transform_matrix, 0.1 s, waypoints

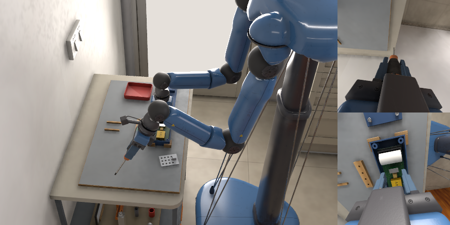R 422 -104 73, 0 0 -100, -100 8 0, 44. L 529 261 248, 48 5 -88, 10 99 11, 33. Base. Camera 376 1392 1468, 1 -74 -67, -100 -1 0
right matrix: -0.085 -0.996 -0.001 0.422 -0.996 0.085 -0.002 -0.104 0.002 0.001 -1.000 0.073; gripper: 0.044
left matrix: -0.872 0.104 0.478 0.529 0.144 0.988 0.049 0.261 -0.467 0.112 -0.877 0.248; gripper: 0.033
base: 0.000 0.000 0.000

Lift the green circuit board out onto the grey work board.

right matrix: -0.087 -0.996 0.000 0.421 -0.996 0.087 0.010 -0.104 -0.010 0.001 -1.000 0.058
left matrix: -0.872 0.106 0.478 0.529 0.144 0.989 0.043 0.262 -0.468 0.106 -0.878 0.248; gripper: 0.000
base: 0.000 0.001 0.000
